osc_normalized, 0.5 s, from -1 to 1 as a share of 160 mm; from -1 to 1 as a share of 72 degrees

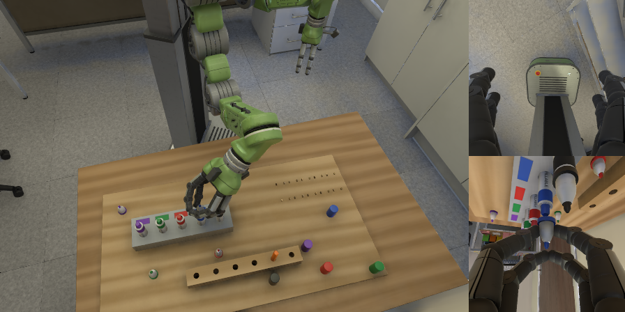R 200 -676 155, -46 -55 -69, 78 -63 -2, 12, tips 18 -14 146, 18 14 146, -18 7 143, -18 -4 143. L 384 59 79, 0 0 -100, 0 -100 0, 126, tips 18 74 147, 18 -74 147, -18 -74 147, -18 74 147. Base. Camera 354 -933 831, -13 53 -84, 96 26 2

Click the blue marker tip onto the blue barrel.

[-0.012, -0.002, -0.059, -0.009, 0.003, 0.000, 1.00, 0.000, 0.000, 0.000, 0.006, 0.005, -0.001, 0.000, 0.000, 0.000, 0.000, 0.000, 0.000, 0.000, 0.000, 0.000, 0.000, 0.000, 0.000, -1.00, 0.000, 0.000, 0.000, 0.000, 0.000, 0.000, 0.000, 0.000, 0.000, 0.000, 0.000, 0.000, 0.000, 0.000, 0.000]
